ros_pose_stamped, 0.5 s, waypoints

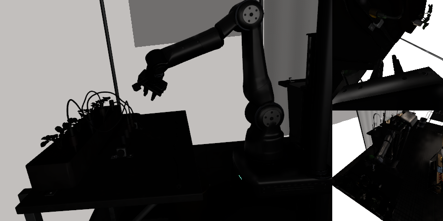R 503 -112 150, 27 -70 -66, 79 -23 57, 27. Base. Camera 379 865 348, 6 -96 -27, -99 -3 -11
pose: {position: {x: 0.5026, y: -0.1116, z: 0.1497}, orientation: {x: 0.780, y: 0.470, z: -0.069, w: 0.406}}
gripper: {position: 0.0267}
base: {forward: 0.0000, left: 0.0000, turn_left: 0.000}

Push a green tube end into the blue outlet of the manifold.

pose: {position: {x: 0.5137, y: -0.1895, z: 0.1019}, orientation: {x: 0.666, y: 0.600, z: -0.272, w: 0.352}}
base: {forward: 0.0000, left: 0.0000, turn_left: -0.001}
